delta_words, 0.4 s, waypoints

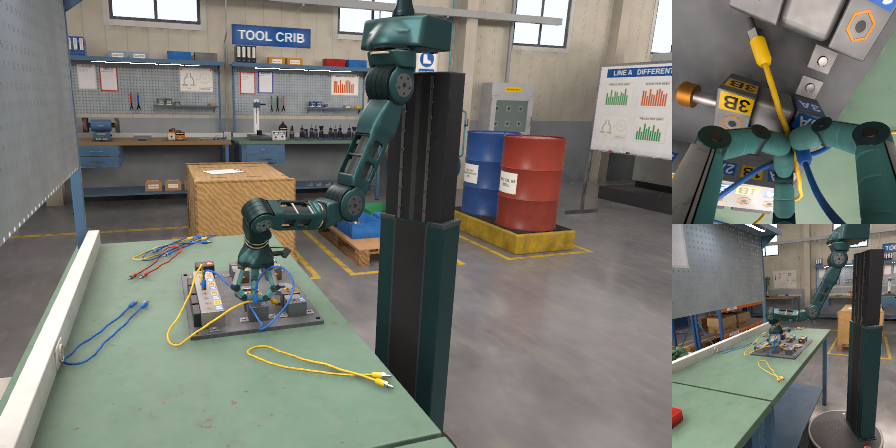R -198 509 1221, -4 99 -10, 15 -9 -98, 2, tips 0 -3 136, 13 7 135, -9 5 136. Base. Camera 1414, 1 24 97, 100 -2 0

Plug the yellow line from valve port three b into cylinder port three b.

R right 2 up 40 tipnear 6 tipleft 5 close 2t500506496i493496495m510494493 B500500500
